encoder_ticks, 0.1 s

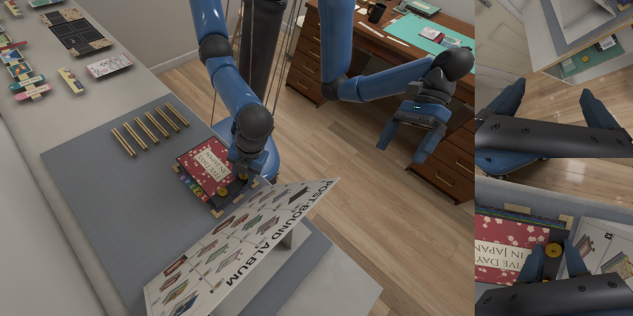R joints -35 47 56 0 -103 43, 579 133 84, 0 0 -100, 15 99 0, 36. L joints 54 19 121 44 -112 87, 460 494 225, 69 -15 -71, -69 -45 -58, 94. Torso joints 627. Base. Camera 926 172 670, -56 -10 -82, -30 95 8
1650,2583,2687,2046,875,2543,36,2663,2267,3430,2548,779,3038,94,627,0,0,2048

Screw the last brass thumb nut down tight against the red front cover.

1649,2581,2693,2047,873,2247,36,2663,2267,3431,2548,778,3038,94,627,0,0,2048
